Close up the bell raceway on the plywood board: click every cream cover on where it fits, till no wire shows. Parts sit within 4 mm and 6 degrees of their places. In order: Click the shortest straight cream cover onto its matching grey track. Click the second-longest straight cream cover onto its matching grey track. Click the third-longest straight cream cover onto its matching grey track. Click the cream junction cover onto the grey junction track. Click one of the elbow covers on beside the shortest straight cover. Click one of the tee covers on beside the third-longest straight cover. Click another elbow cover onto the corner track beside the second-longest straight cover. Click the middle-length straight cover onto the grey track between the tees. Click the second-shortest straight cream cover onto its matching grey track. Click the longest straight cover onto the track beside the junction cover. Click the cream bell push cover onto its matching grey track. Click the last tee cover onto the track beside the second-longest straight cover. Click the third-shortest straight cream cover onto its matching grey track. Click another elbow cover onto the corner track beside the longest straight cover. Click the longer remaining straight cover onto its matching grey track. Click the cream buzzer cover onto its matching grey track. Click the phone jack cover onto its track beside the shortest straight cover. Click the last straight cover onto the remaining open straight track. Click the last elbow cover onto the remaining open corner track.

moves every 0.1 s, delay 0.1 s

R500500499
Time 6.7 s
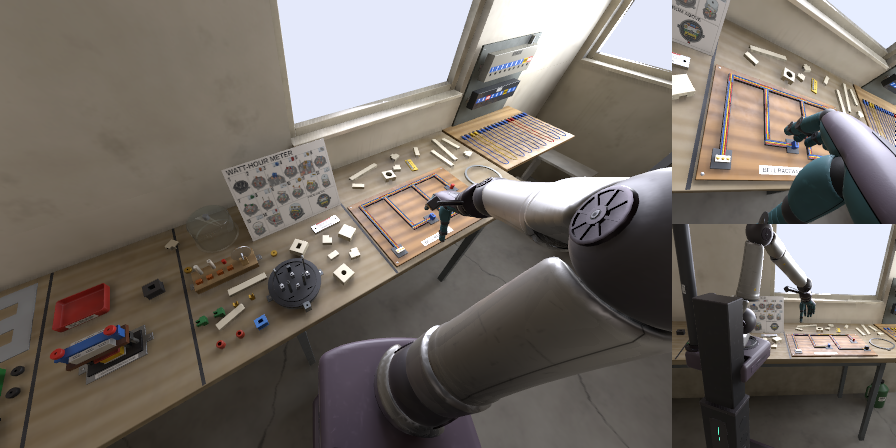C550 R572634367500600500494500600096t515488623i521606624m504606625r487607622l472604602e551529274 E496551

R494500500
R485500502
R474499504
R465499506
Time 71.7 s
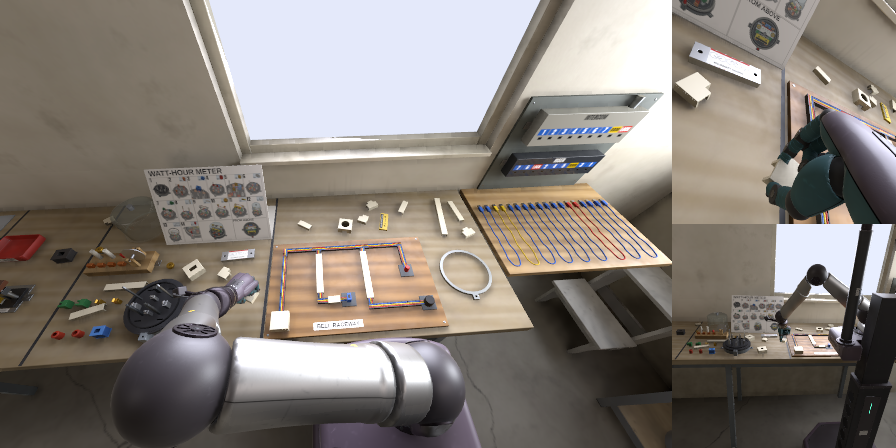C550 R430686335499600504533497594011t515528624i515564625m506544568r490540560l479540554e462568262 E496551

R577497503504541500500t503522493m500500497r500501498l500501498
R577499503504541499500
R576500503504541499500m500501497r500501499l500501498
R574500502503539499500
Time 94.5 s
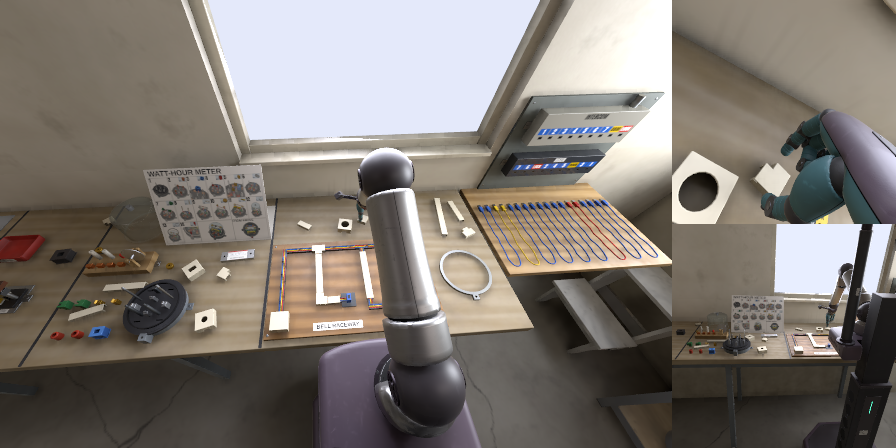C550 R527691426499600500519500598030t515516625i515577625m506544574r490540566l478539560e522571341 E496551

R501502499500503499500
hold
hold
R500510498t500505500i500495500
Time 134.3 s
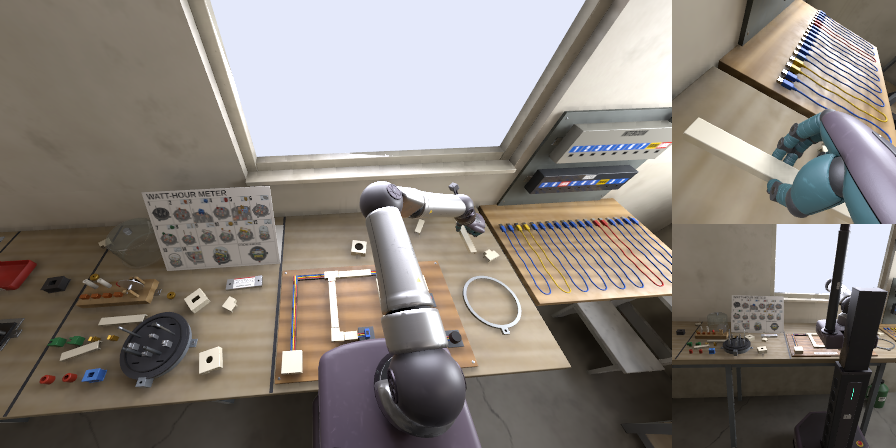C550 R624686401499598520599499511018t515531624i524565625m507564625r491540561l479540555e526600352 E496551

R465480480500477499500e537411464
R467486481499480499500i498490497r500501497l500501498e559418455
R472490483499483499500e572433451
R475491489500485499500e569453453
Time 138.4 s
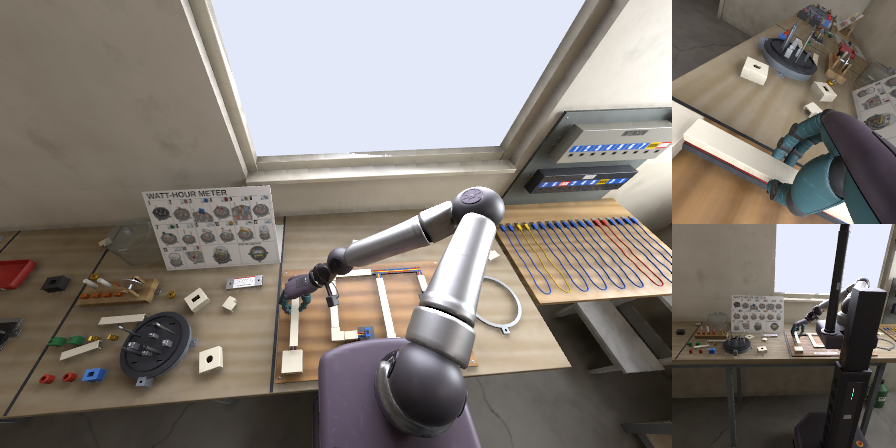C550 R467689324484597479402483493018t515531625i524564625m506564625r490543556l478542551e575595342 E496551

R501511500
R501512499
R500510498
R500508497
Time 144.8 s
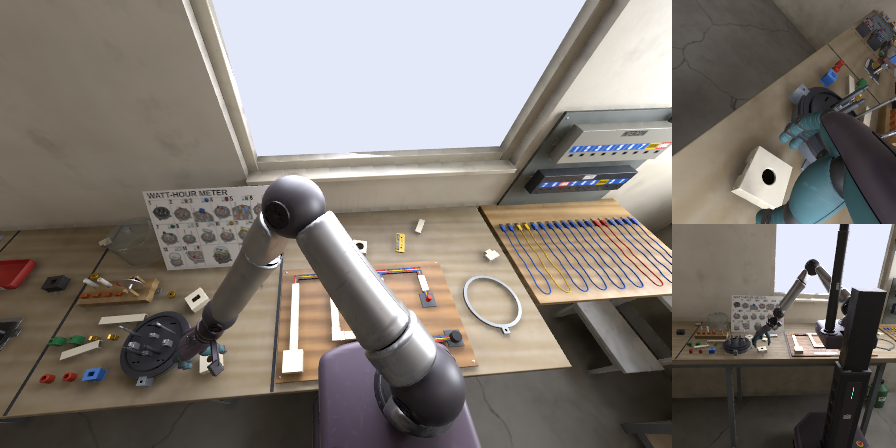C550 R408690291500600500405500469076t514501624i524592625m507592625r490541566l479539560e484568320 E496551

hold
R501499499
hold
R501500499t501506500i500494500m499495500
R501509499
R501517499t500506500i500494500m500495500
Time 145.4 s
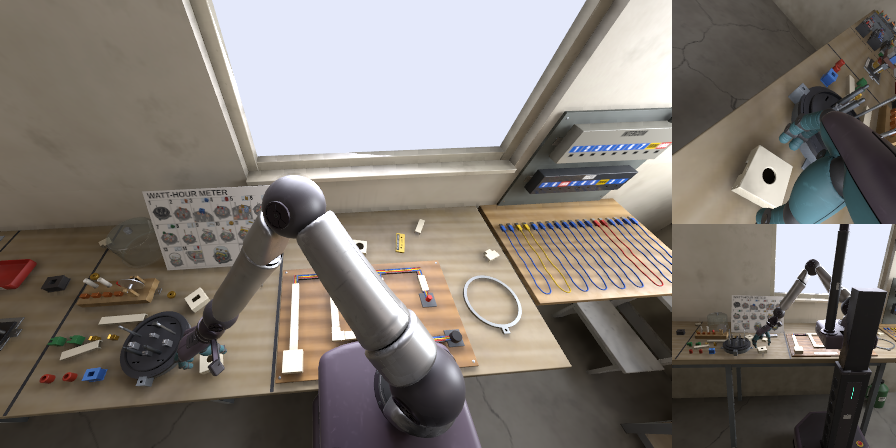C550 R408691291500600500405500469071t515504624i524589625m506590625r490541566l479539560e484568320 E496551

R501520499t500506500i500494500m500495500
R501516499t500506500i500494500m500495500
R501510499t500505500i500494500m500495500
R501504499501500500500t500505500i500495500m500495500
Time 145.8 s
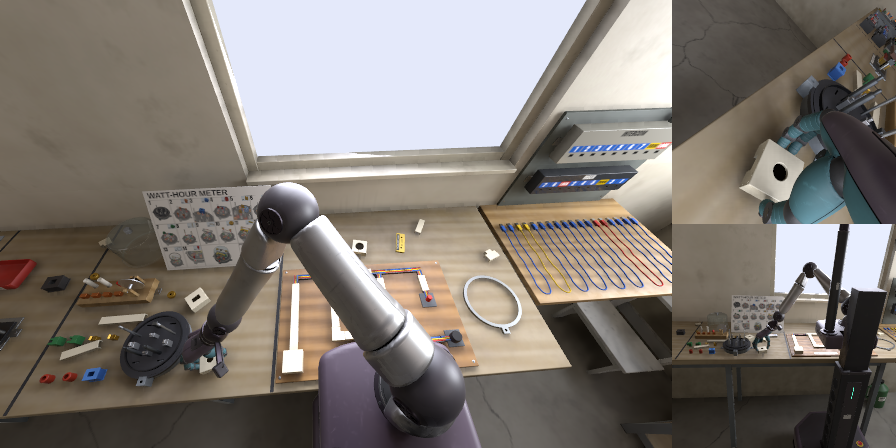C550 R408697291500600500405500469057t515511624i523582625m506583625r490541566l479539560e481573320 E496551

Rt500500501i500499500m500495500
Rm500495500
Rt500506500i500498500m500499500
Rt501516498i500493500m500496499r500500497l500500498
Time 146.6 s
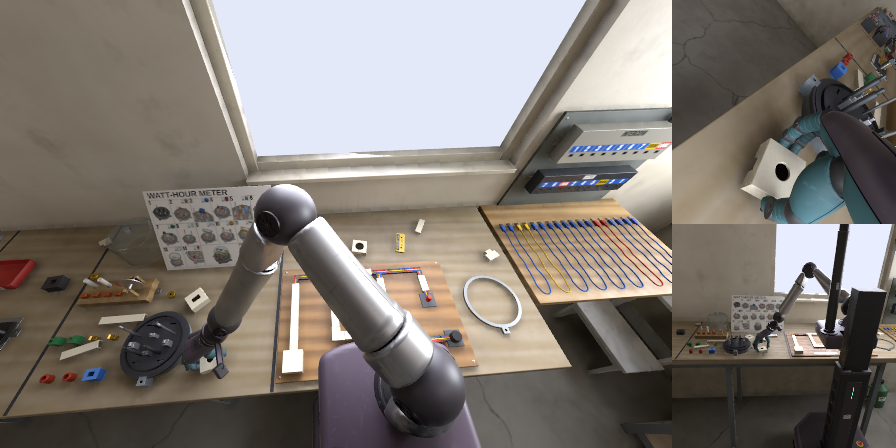C550 R408697291500600500405500469051t515514624i524580625m506580625r490541563l479539557e480573319 E496551

R513458510500518500500t502522496r499500497l500500498
R524453520500526500500m499489498r499500497l500500498
R538461534500533500500
R550474545500537500500r500501497l500501498
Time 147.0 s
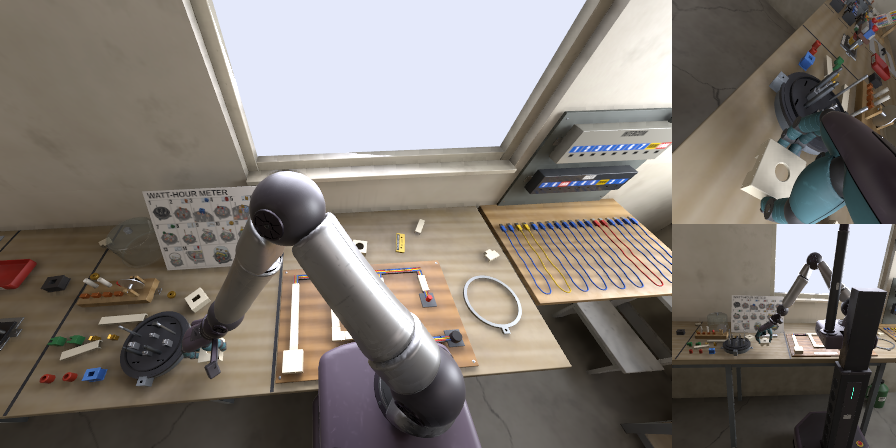C550 R413683295500600500400500491051t515514624i524579625m506580625r490541560l479540554e484558310 E496551

R557487553500539500500
R560495556500539500500
R561498556501539500500r500501498l500501498
R562500556501539499500
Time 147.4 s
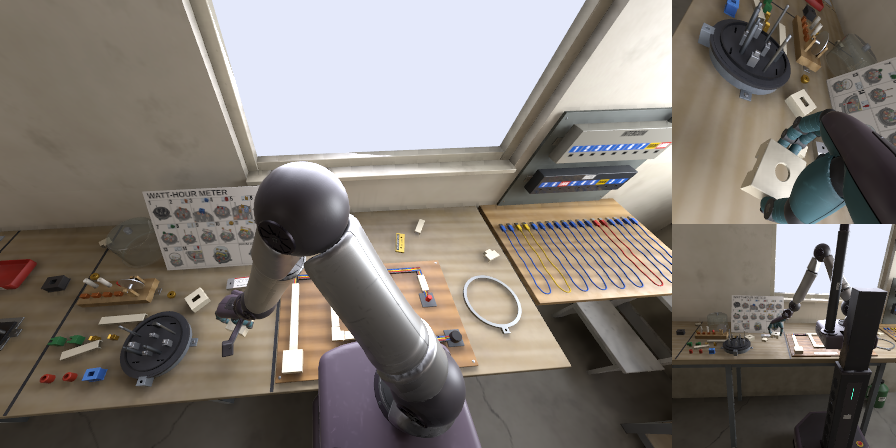C550 R432679314500600499407500537051t515514624i524579625m506580625r490541558l479540553e491546298 E496551

R562500554501539499500
R564500553500539499500
R567500549501539499500
R570501545501540499500
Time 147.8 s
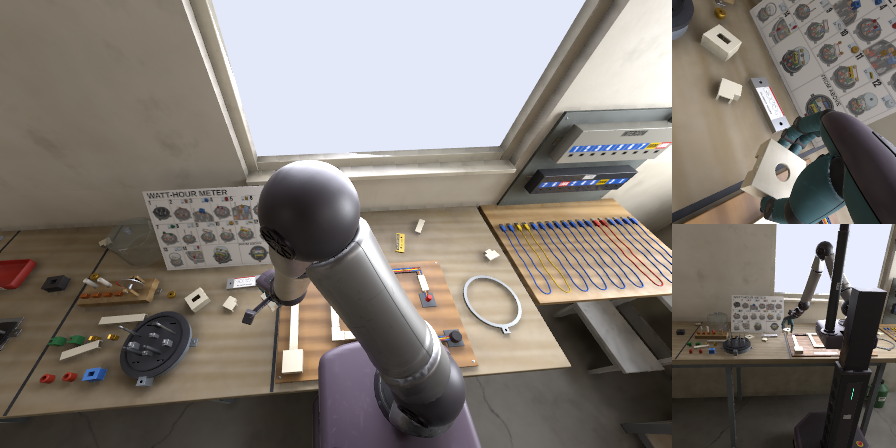C550 R454678332500600499435500576051t515514624i524579625m506580625r490542556l478541551e493543295 E496551

R573502538501540499500
R576502533500539499500
R579502526500539499500
R581503519500539499500
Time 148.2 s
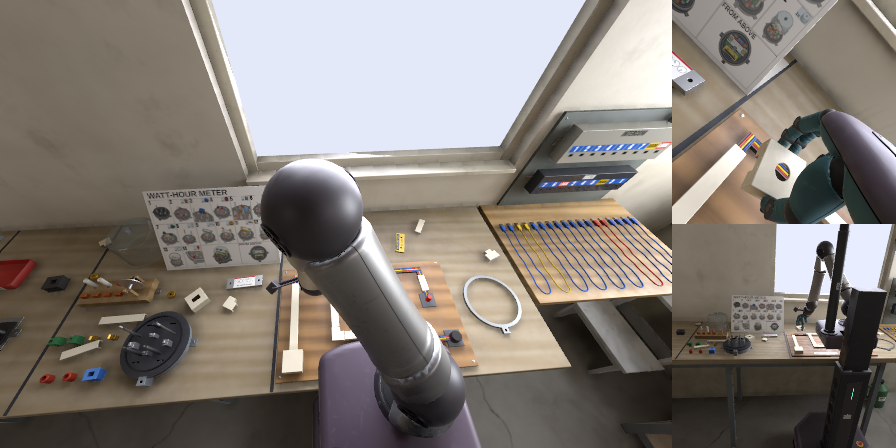C550 R479679346500600500477500597051t515514624i524579625m506580625r490542556l478541551e494543295 E496551

R582503511500539499500
R583503504500539499500
R583503497500540499500
R583504491500540499500
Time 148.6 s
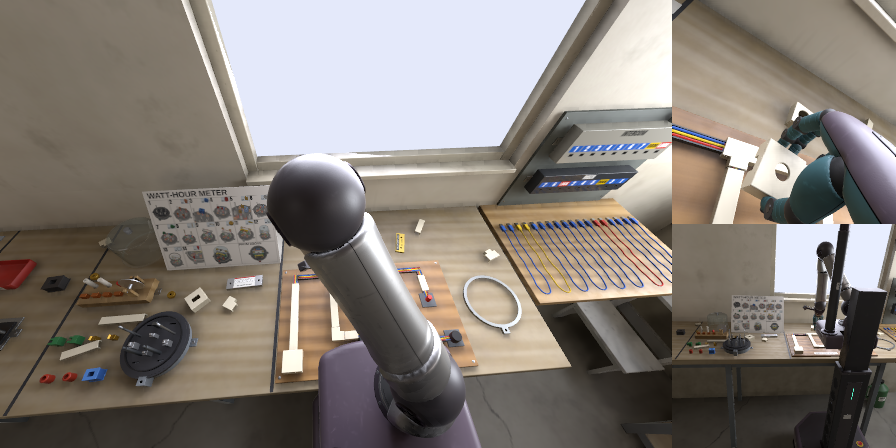C550 R507680350499600500524501597051t515514624i524579625m506580625r490542556l478541551e495544298 E496551

R582504486500539499500
R582504482500539499500
R581504480500539499500
R581504479499539499500
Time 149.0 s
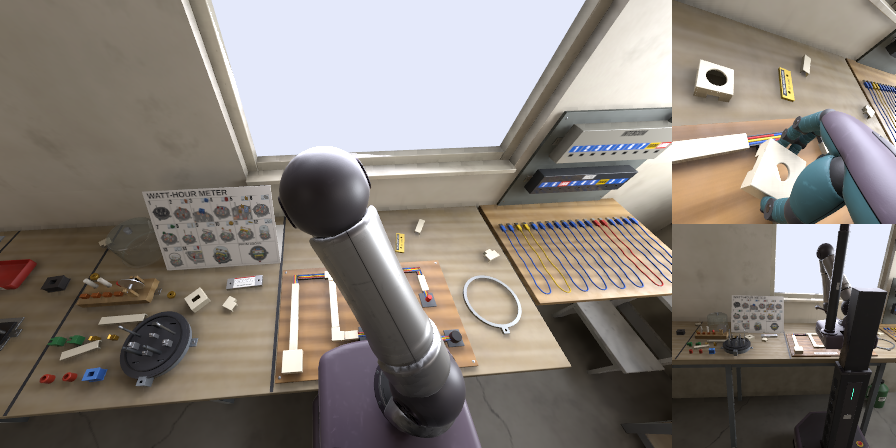C550 R535681345499600500566500575051t515514624i524579625m506580625r490542556l478541551e496546304 E496551

R581504479499539499500
R580504480499539499500
R574506481500536499500
R564508483500532500500
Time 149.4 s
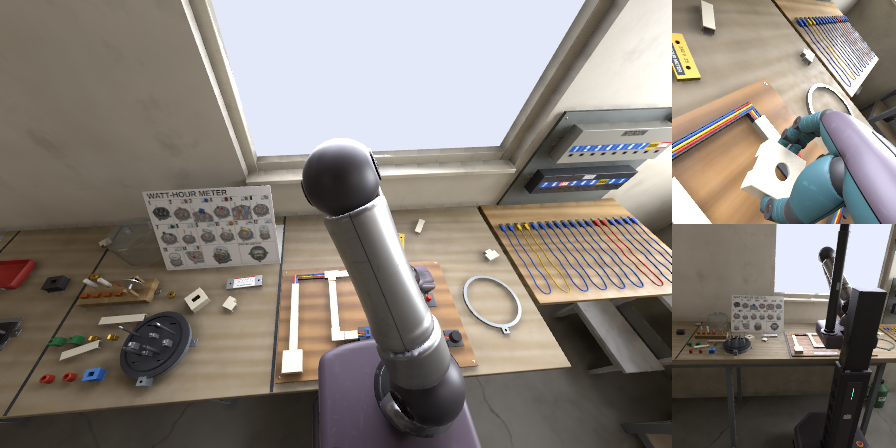C550 R563682338500600500593500536051t515514624i524579625m506580625r490542556l478541551e501550315 E496551

R544516488500524500500
R525522493500516500500
R510519496500508499500
R504510498
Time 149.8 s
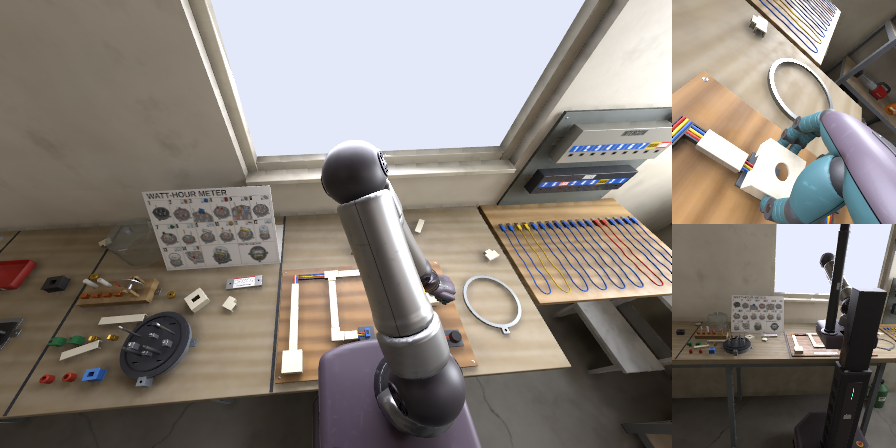C550 R577688334499600500600501509051t515514624i524579625m506580625r490542556l478541551e506558327 E496551

hold
hold
hold
R501505499500501500500
R501509499500502501500
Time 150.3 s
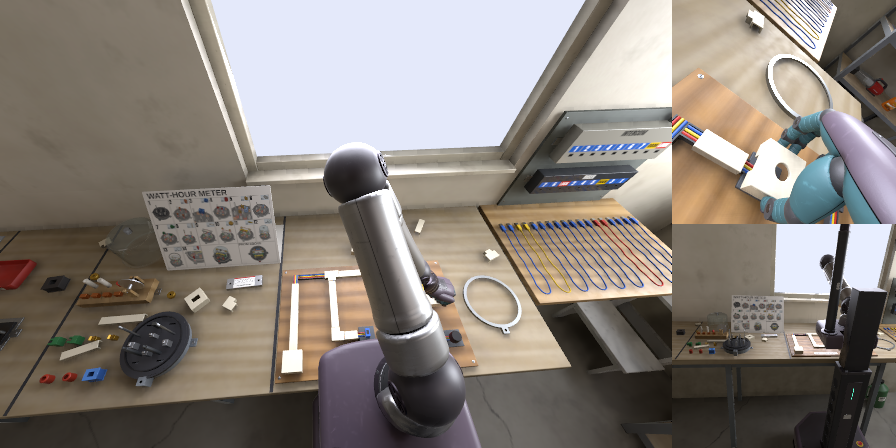C550 R578689334500600500600500507051t515514624i524579625m506580625r490542556l478541551e507561330 E496551

R501510500
R501508501
R501506501
R500506501
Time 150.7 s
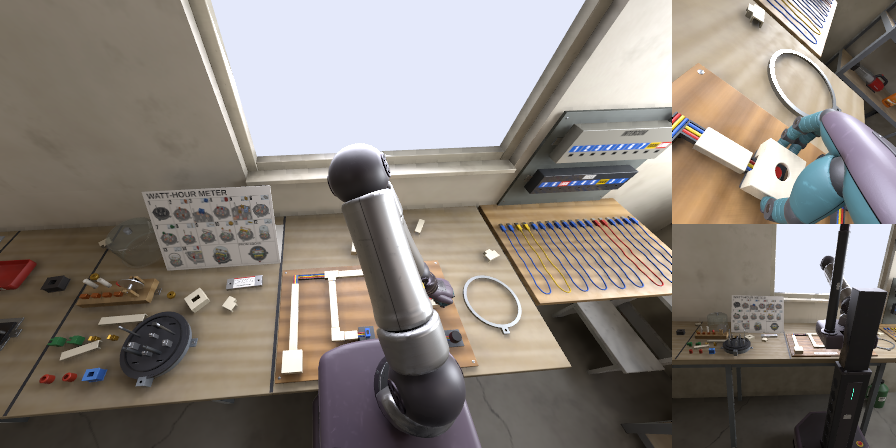C550 R578692334499600500600501506051t515514624i524579625m506580625r490542556l478541551e509563332 E496551

R500507500
R501508499
R501506499
hold
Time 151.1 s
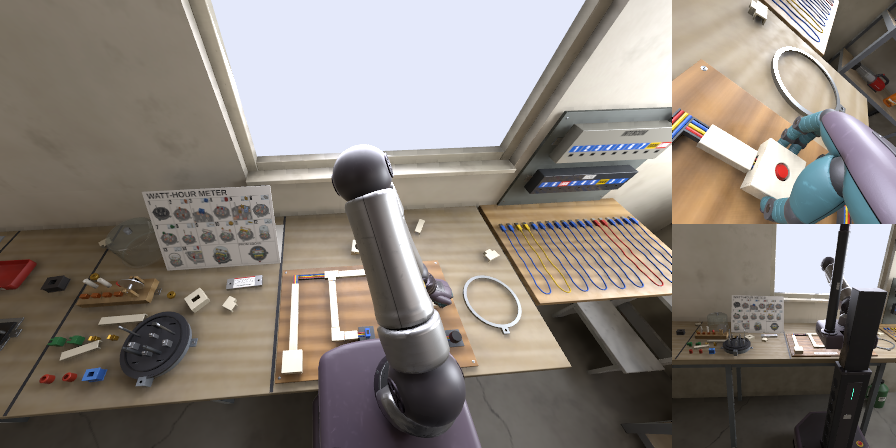C550 R578695335499600500600501506051t515513624i524579625m506579625r490542556l478541551e511565334 E496551

R500503499
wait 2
Rt503537491i498482497m500484496r500501500l500500501
R500504499t505551481i497474494m500477493
R500507499t505552480i497473493m500476492
R501509499t505552479i498472493m499475492
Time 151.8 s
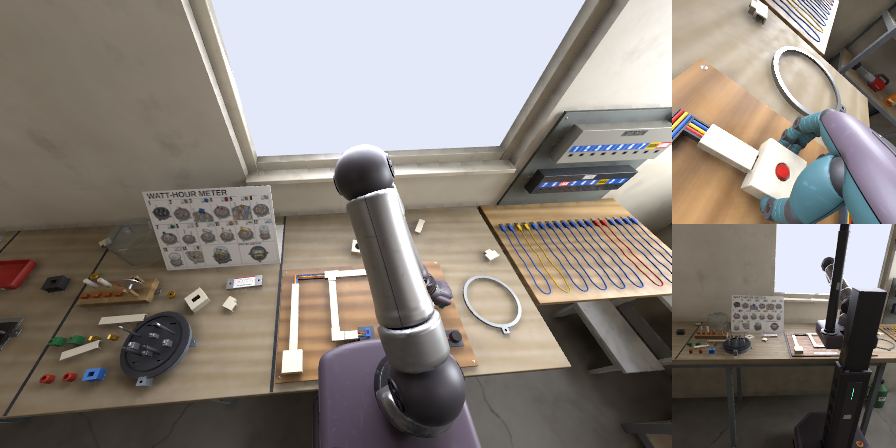C550 R578695335500600500600500506050t515514624i523578625m507579625r490543556l478541552e512565335 E496551

R501511499l500501499
R501512499
hold
hold
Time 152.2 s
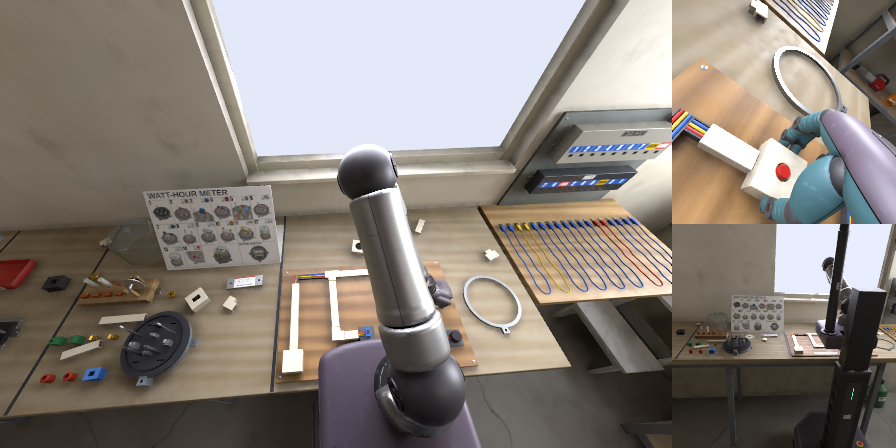C550 R578696335500600501600500505050t515513624i524577625m506578624r490543556l478542551e513565336 E496551

hold
R500505499t502529494i499486498m500487497
R500501499t500501500i500500501m500499500
R500500499t500498500i500502500m500502500
R500498499500500500500t500496500i500504500m500504500
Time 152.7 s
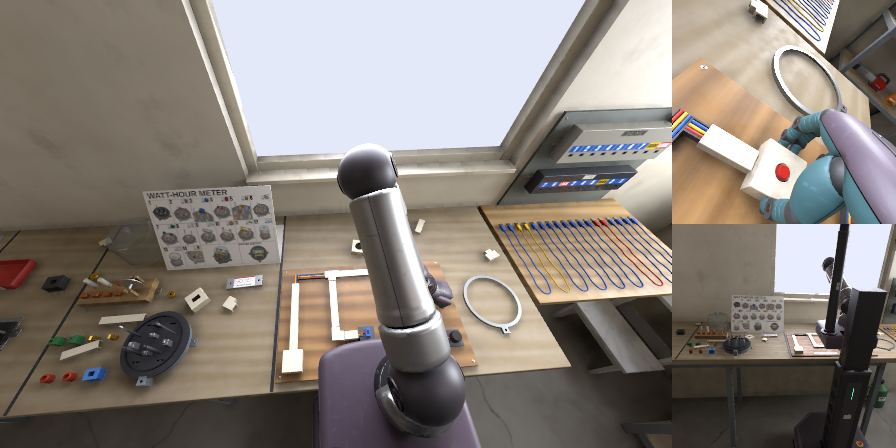C550 R578695335499600500600501505051t515512624i524578625m507578624r490543556l478542551e513565335 E496551

R502488499500502500500t500490500i500510500m500510501r500499502l500499501
R503478500500503500500i500512500m500512501r500498504l501498505
R502480501t500496500i500506500m500506501r500499503l500499503
Rt500501500r500499506l501498505
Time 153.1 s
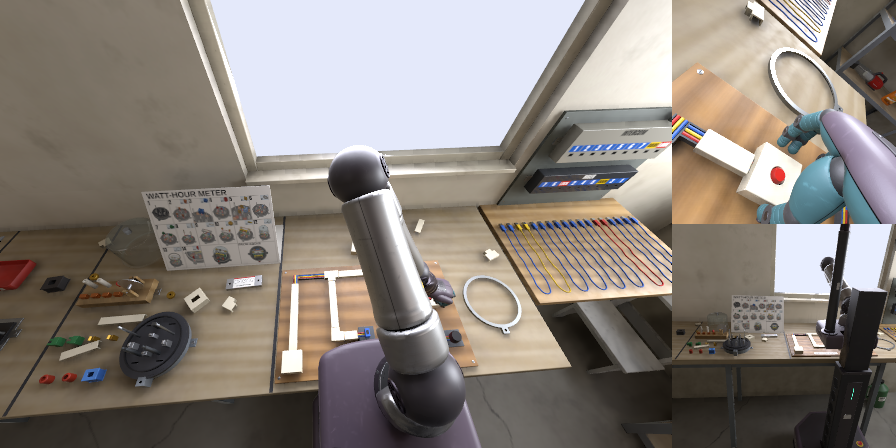C550 R578692335499600500600501504069t515503624i524587625m507587625r490542558l478541552e507564332 E496551

Rt500503500i500498500m500498500l500500503
Rr500499505
R501499499l500500502
Rt500501500r500500502
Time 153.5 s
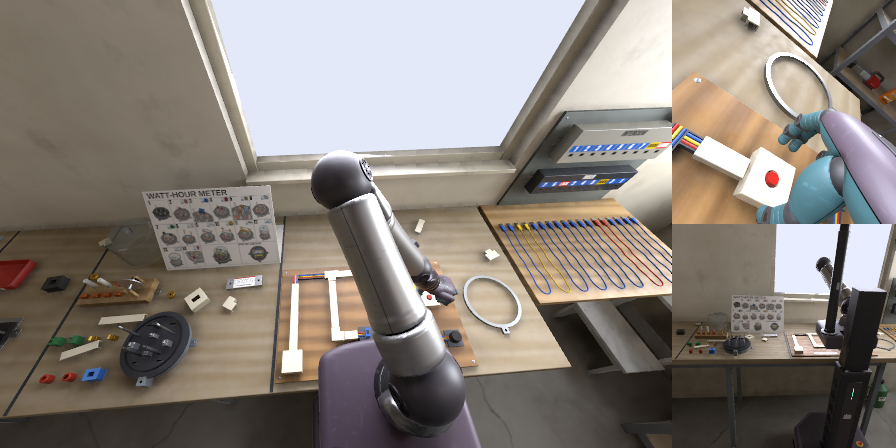C550 R579689335499600500600501503069t515504624i524588625m507588625r490541564l478540557e502565330 E496551

Rr500500501l501499502
R502499499t500507500i500494500m500495500
R509495503500504500500
R518489509500508500500t500506500i500494500m500495500e467531503
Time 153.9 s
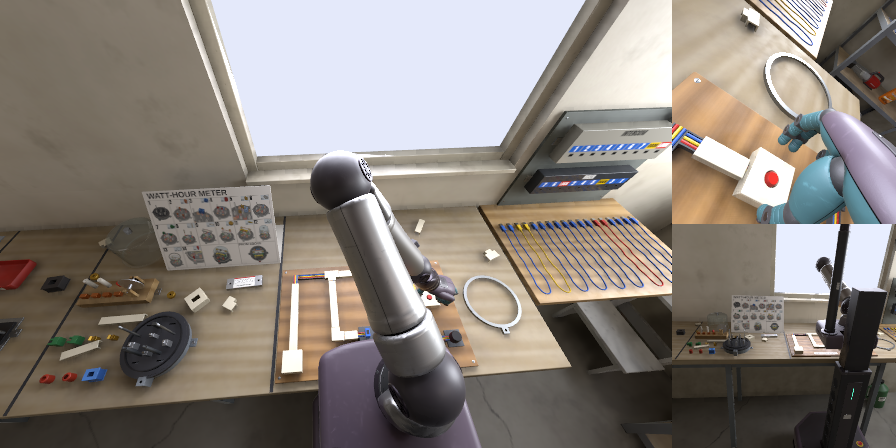C550 R579689335499600500600501503066t515506624i524587625m506587625r490540566l479539559e502565330 E496551

R531488520500512500500t500505500i500495500m500495500e466549512
R544490527500516500500t500505500i500497500m500498500e483558523
R556495534500519499500t501521497i499490499m500490498r500500498l500500499e502564532
R562498537500521499500t500508500i499495500m500496499r499500500l501500500e520563536
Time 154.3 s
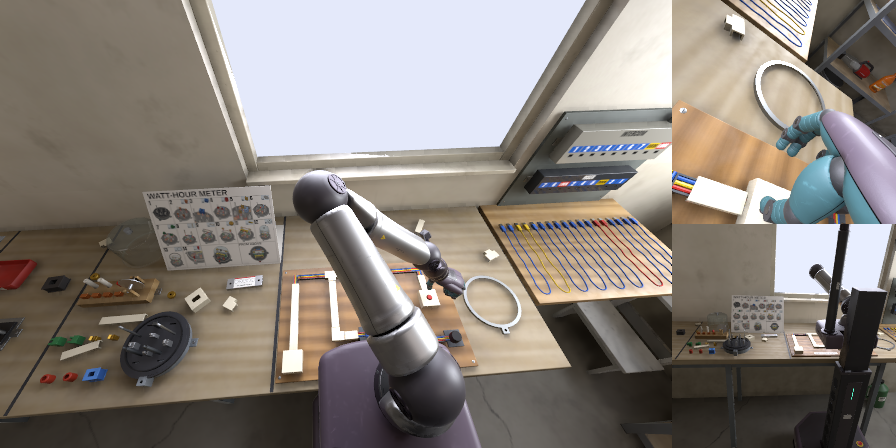C550 R588686341499600500599501490052t515514624i524580625m506581625r490540566l479539559e492579334 E496551

R565499538500522500500t499497500i500501500m500499500r500500501l500500501e535558536
R565499538500522500500r500500501l500500501e547552533
R565500538500522500500e557545529
R565500538500522500500e565539524
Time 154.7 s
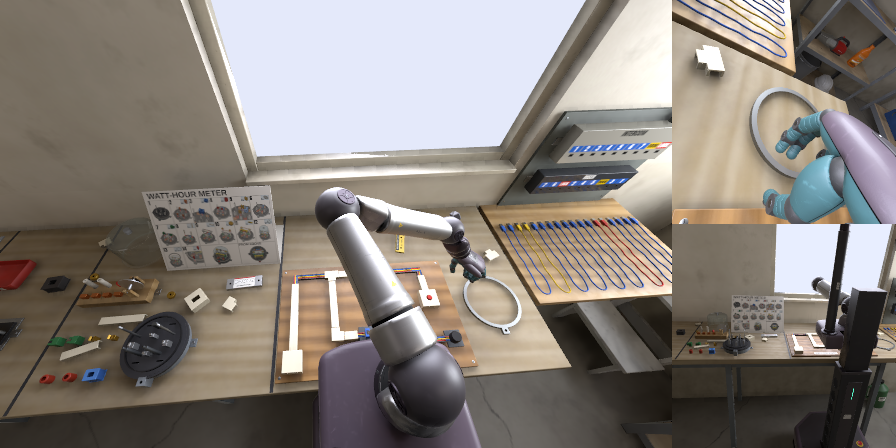C550 R610685355500600500593500464045t515518624i524578625m506578625r490540566l479539560e503600346 E496551

R565501538500522500500e574535519
R564501537500522500500e580531513
R558504534501520500500
R549508530501517499500
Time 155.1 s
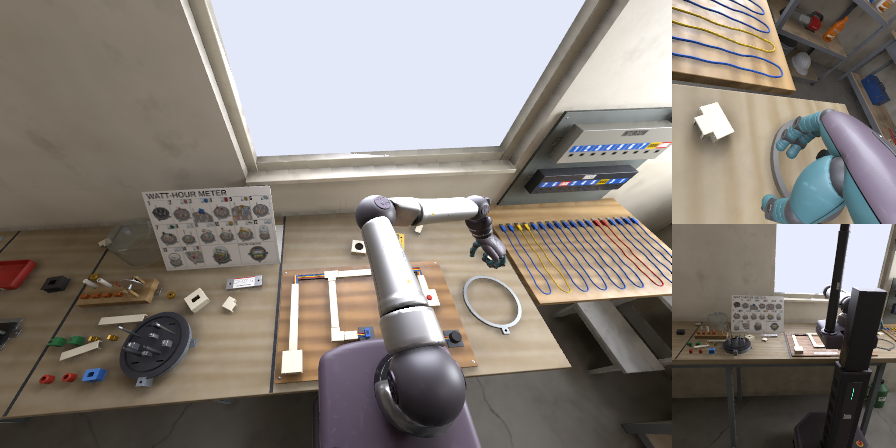C550 R633686368499600499580500440049t514515624i524579625m506579625r490540566l479539560e528613354 E496551

R535514522501513499500
R522518515501510500500
R511514507501506500500
R504507503
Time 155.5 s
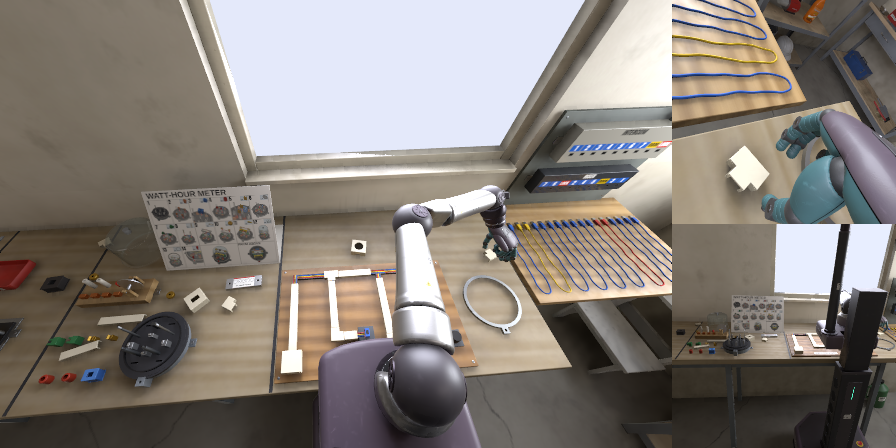C550 R647690376500600499568500427049t514515624i524579625m506579625r490540566l479539560e550620352 E496551

hold
hold
hold
hold
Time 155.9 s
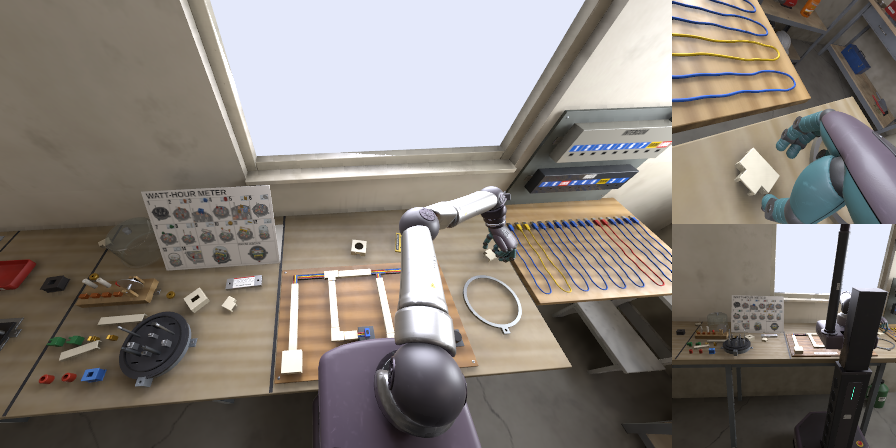C550 R648692377500600500566500425049t514515624i524579625m506579625r490540566l479539560e553621352 E496551

hold
R498499499
hold
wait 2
R499509499t501505500i500495500m500496500
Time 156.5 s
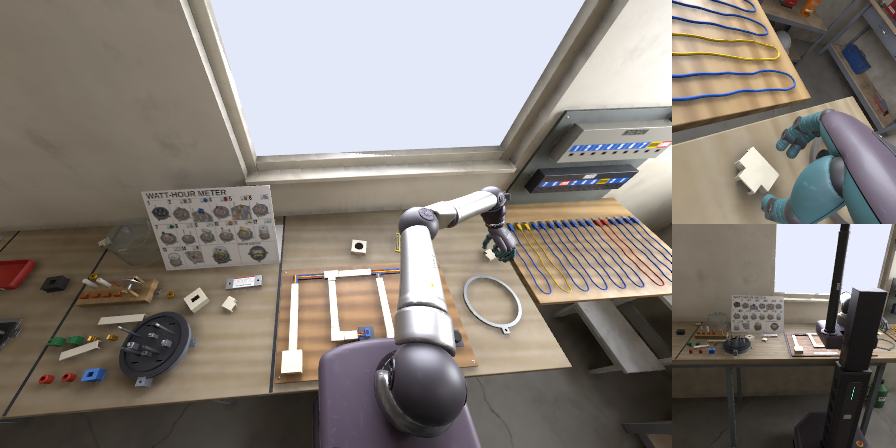C550 R648692377500600500566500425049t514515624i524579625m506579625r490540566l479539560e552621352 E496551

R499517499500501500500
R499521499m500495500
R500517499t500504500i500496500m500496500
R500510499i500496500m500496500
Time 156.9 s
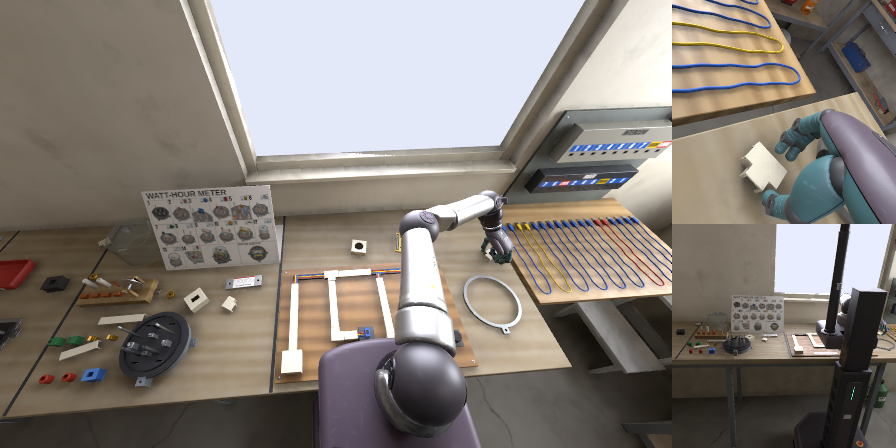C550 R647697377500600500566500424040t515519624i524574625m506574625r490540566l479539560e553624351 E496551

Ri500496500m500496500
Rt500503500i500496500m500496500
R499499499i500496500m500496500
Rt500503500i500496500m500496500
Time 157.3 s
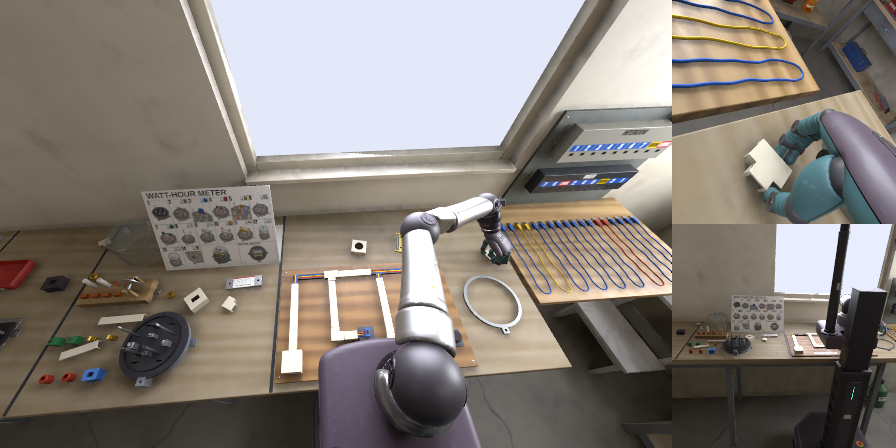C550 R648699377500600500565500424032t515522624i524569625m506569625r490540566l479539560e554625351 E496551

Rt500503500i500496500m500496500
Ri500501500m500496500
Rt500499500i500501500m500496500
Rm500496500
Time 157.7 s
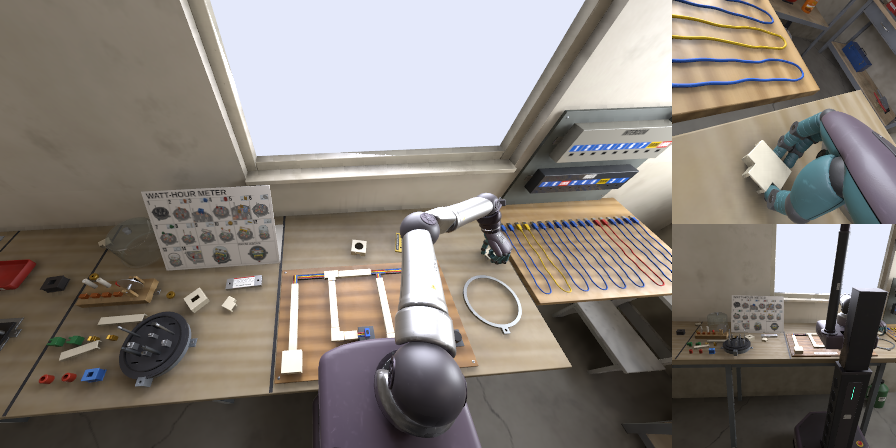C550 R647699377500600500566500424027t515524624i524568625m506564625r490540566l479539560e554625351 E496551

Rm500496500
Rm500495500
R499496499t500501500i500499500m499500500
R498485499500496500500t500509499i499496499m500498499r500500499l500500499
R495474499500491500500t501516497i499493498m500496497r500500497l501500497e481486505
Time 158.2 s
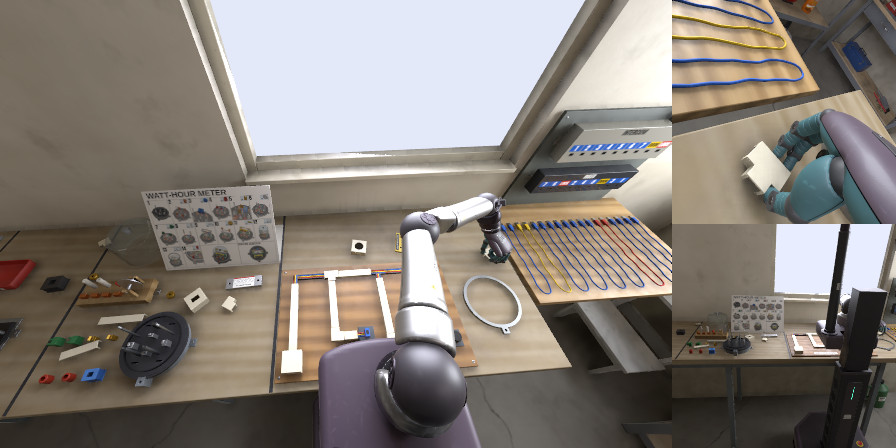C550 R647699377500600500566500424028t515522624i524568625m506560626r490540566l479539560e554625351 E496551

R485468498501482500500t501518496i499492498m500493496e461478508
R473467495501473501500t501515496m499492496r500500497e442470507
R458472493502465501500t501516496i499492498m499490496r500500497l501500497
R448478490502460501500
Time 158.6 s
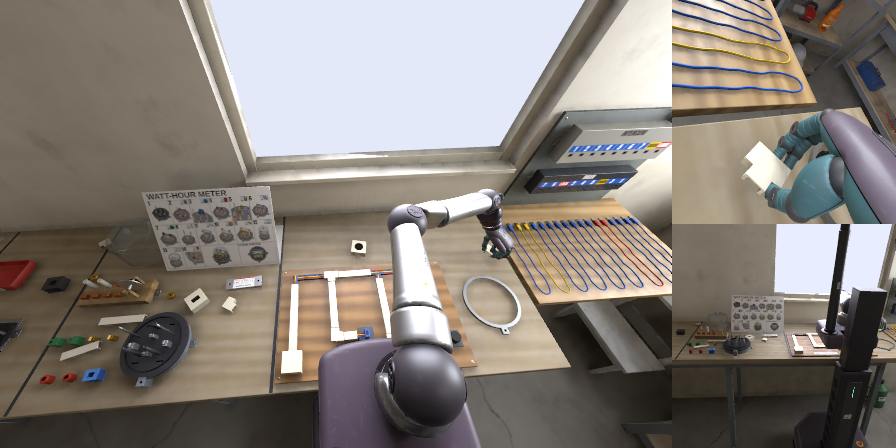C550 R643690377499600501579501438023t515526624i524566625m506561625r490540563l479539557e542619353 E496551

R441486489501458501500m500491497r500500497
R439491487500458501500r500500497l500500498e448437483
R438495488499458501500
R440498488499458502500
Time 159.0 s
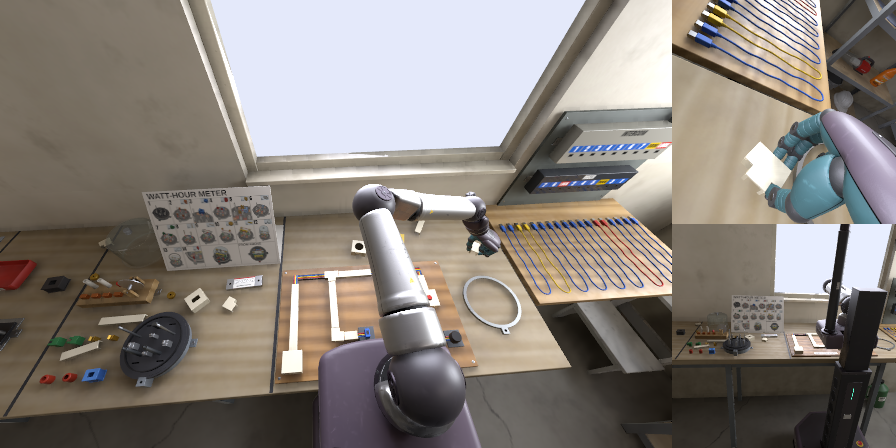C550 R624684375496600502598504483023t515526624i523566625m506561625r490540560l479539554e519599351 E496551

R447499489500463502500r500501498l500501498
R456500491500468502500
R461500492499472501500
R462499493499473501500r499501499l500501499
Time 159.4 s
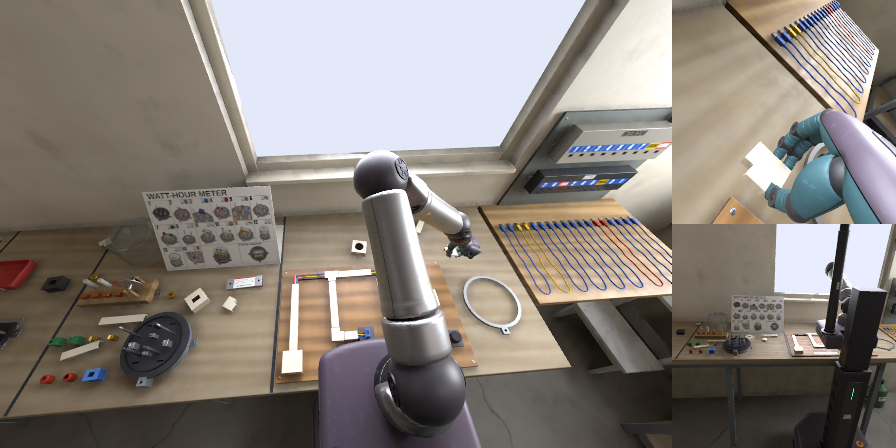C550 R605684371494600500596506528023t515525624i523566625m506561625r491541557l479540552e522569340 E496551

R461498494499473501500
R461497496500472501500
R455497496500468502500r500502499l500501500
R447498495500463503500
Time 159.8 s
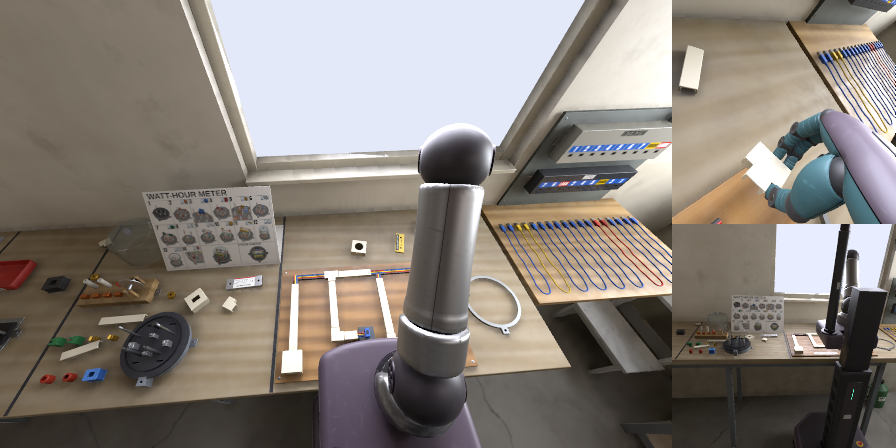C550 R591684369493600496581508558023t515525624i523566625m506561625r490541557l478541551e545551326 E496551

R440498493500459503500
R437499492499458502500
R436499491499457502500
R436501491498457502500
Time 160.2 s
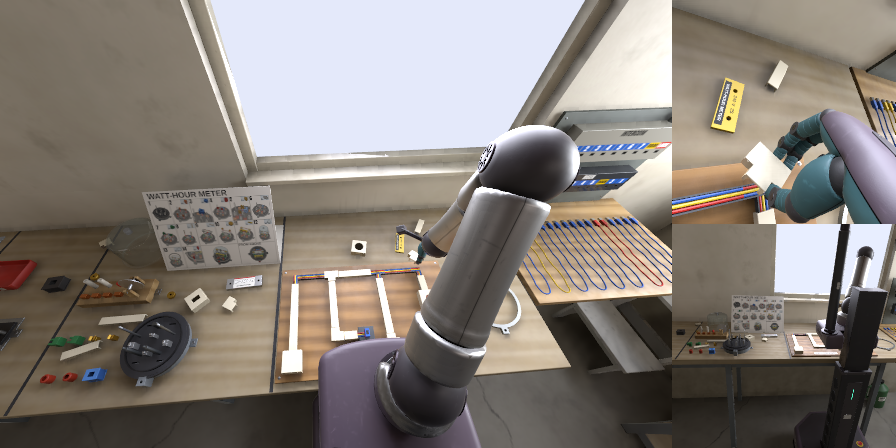C550 R572683367494600492547510588023t515525624i523566625m506561625r490543556l478542551e560547316 E496551

R438504490498458503500
R442509490497460502500
R453515492498465502500
R467521494498472501500
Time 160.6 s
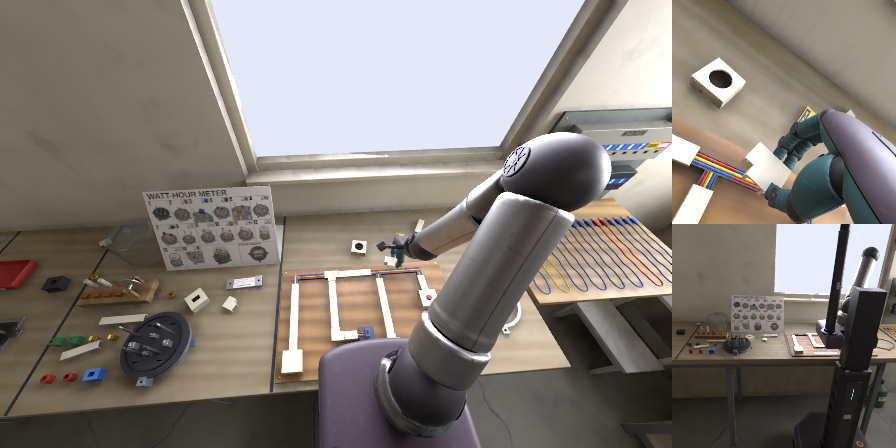C550 R550684364498599488497512599023t515525624i523566625m506561625r490543556l478542551e567548313 E496551

R482519496499482501500
R492512497499491501500
hold
hold
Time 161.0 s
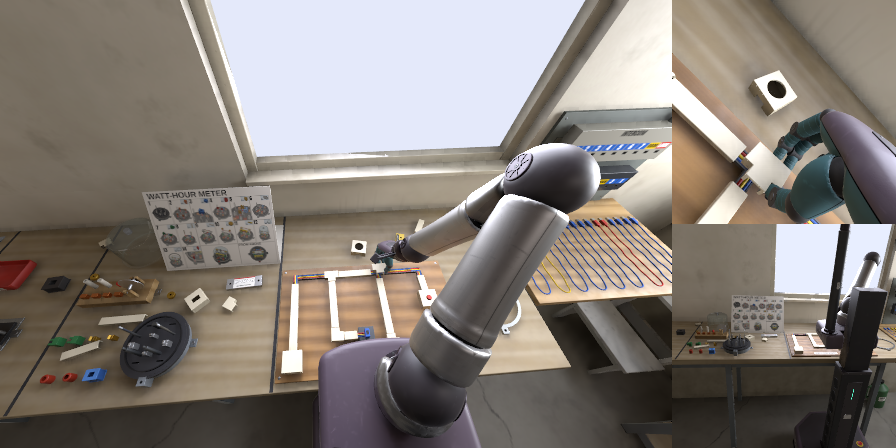C550 R542690363501599486471514595023t515525624i523566625m506561625r490543556l478542551e572554318 E496551

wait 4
R501500499
hold
hold
hold
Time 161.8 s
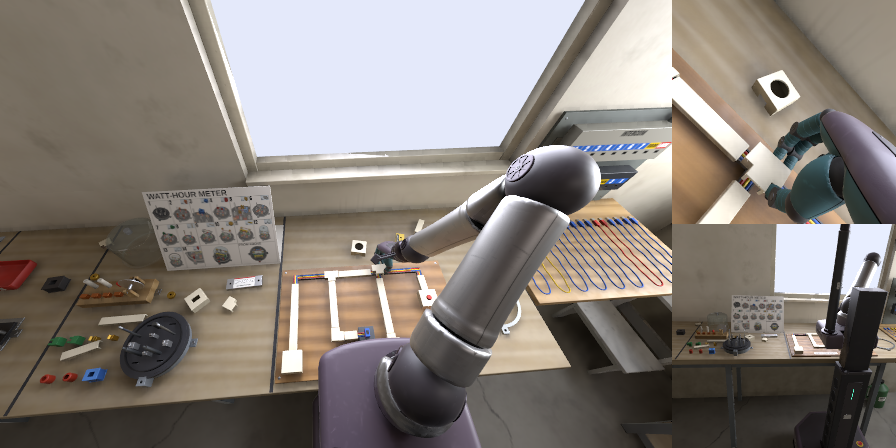C550 R542691363501599486471514595023t515525624i523566625m506561625r490543556l478542551e573555318 E496551

R501501501499499504500
R502502503498499507500
R502505503498500507500i500494499m499491496
R501507501499500504500
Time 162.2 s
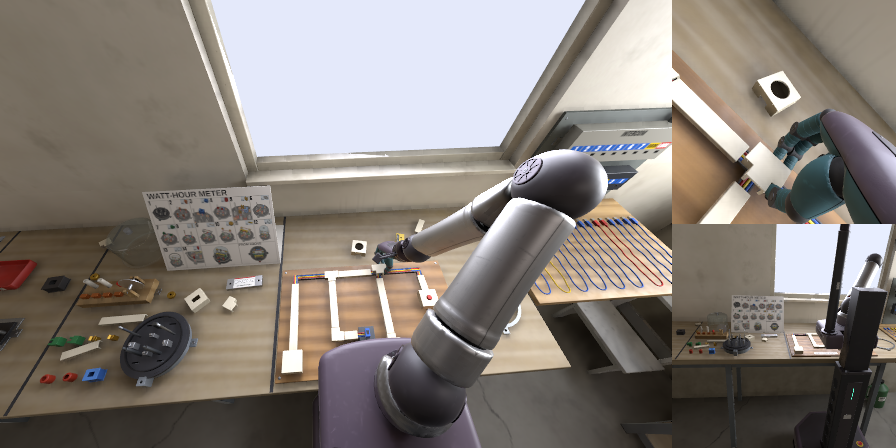C550 R542691363497599485470514594023t515525624i523566625m506561625r490543556l478542551e578557317 E496551

R499508500
R499507499
R499505497
R499502495
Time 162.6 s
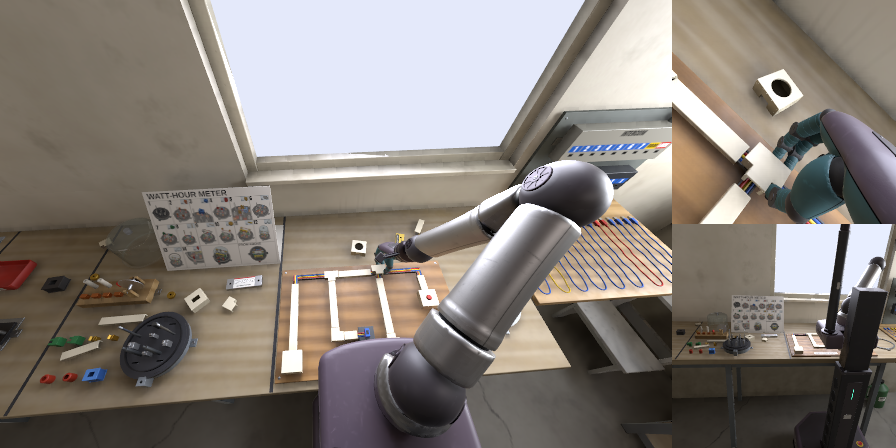C550 R542694364494598484469514594023t515526624i524566625m506561625r490543556l478542551e581561317 E496551

R499500494
R499500494501500500500
R500501495504500500500
R500501496508500500500
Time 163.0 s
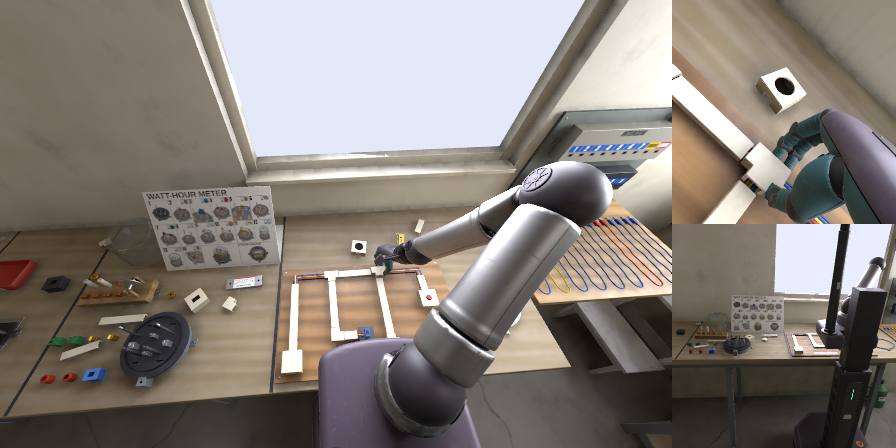C550 R541695363494599484469513594023t515526624i524566625m506561625r490543556l478542551e582561317 E496551

R501502497509500501500
R500503498509500501500
R500505499507500501500
R499507499505500500500
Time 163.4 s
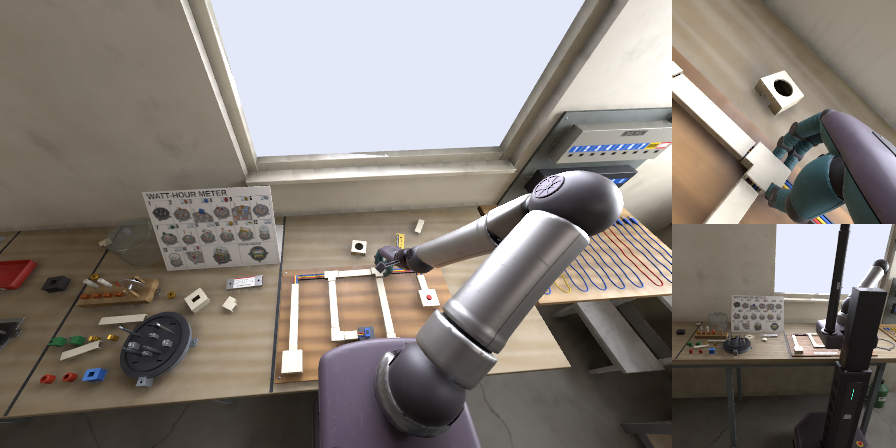C550 R542695362493600493469504595023t515526624i524566625m506561625r490543556l478542551e587564315 E496551

R500506499
hold
hold
hold
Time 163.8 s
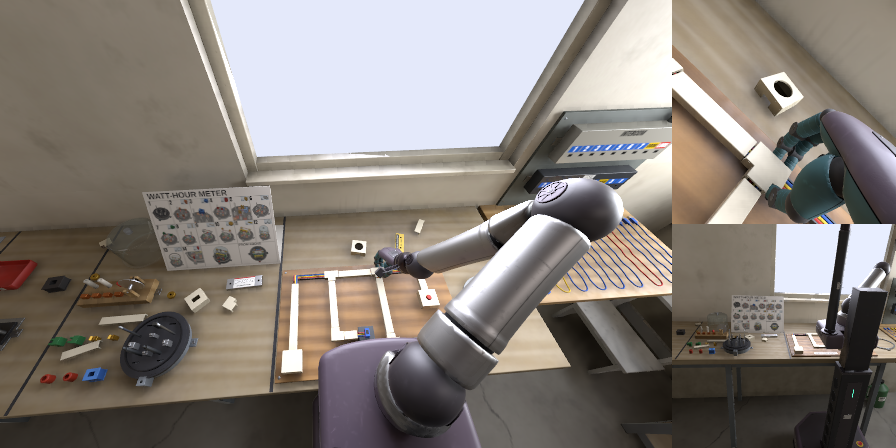C550 R541697363493600498469500595023t515525624i524565625m506560625r490543556l478542551e590567316 E496551

R500501499t500508498i499497499m500496498
R500499499t501500500i500499500m500499500
R500499499t500498500i500502500m500502500
R500498499t500496500i500504500m500504500
